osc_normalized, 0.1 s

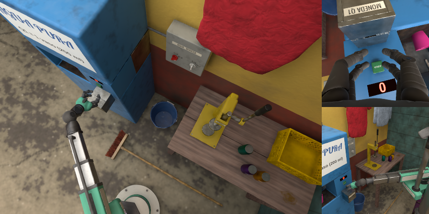R 290 841 1024, 59 49 -64, -49 85 21, 31, tips 18 -24 147, 18 23 147, -18 24 146, -18 -24 147. Camera 459 247 2230, 13 25 -96, 86 -51 -1

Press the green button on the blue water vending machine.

[-0.006, 0.010, -0.002, 0.000, 0.000, 0.000, 0.50, 0.000, 0.000, 0.000, 0.000, 0.000, 0.000, 0.000, 0.000, 0.000, 0.000, 0.000, 0.000]
